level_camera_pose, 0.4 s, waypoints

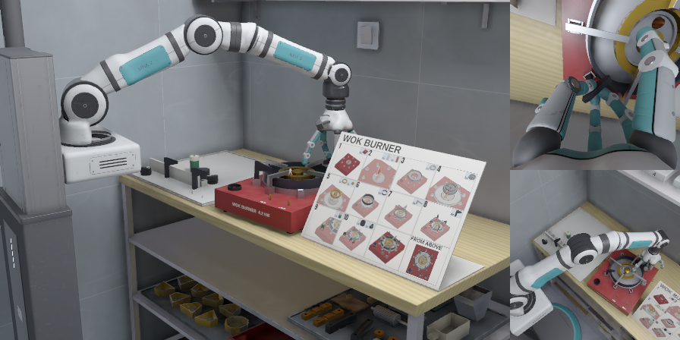R 232 476 1780, 0 100 -1, -4 1 100, 5, tips 0 -9 146, 89 -29 145, 7 9 146, -6 9 146, -89 -29 145. Base. Camera 626, 0 28 96, 100 1 0
R558619695500600499496501600005t500500500i500500500m500500500r500500500l500500500 B500500500

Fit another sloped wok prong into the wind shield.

R558622695500600499496501600000t500518488m493487491r508484489
